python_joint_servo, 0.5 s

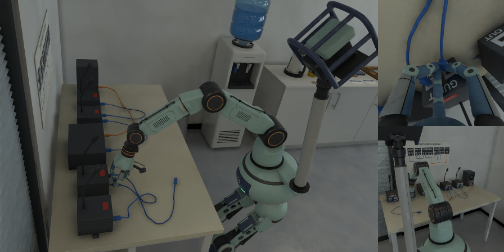R joints 4 45 72 11 36 -35, 666 -26 800, 31 8 -95, 87 38 31, 9, tips 0 -12 146, 11 13 146, -7 -5 142. Torso joints 190. Base. Camera 832 1037 1821, -34 -77 -54, -94 31 14
arm.servo_j([0.073, 0.780, 1.255, 0.192, 0.623, -0.612])
arm.gripper.move(0.009)
arm.move_thumb(0.000, -0.012, 0.146)
arm.move_index(0.011, 0.013, 0.146)
arm.move_middle(-0.007, -0.005, 0.142)
torso.move(0.190)
base.move(0.000, 0.000, 0.000)

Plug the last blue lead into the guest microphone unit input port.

arm.servo_j([0.071, 0.909, 0.947, 0.119, 1.057, -0.513])
arm.gripper.move(0.000)
arm.move_thumb(0.000, 0.003, 0.136)
arm.move_index(-0.010, -0.007, 0.131)
arm.move_middle(0.011, -0.007, 0.132)
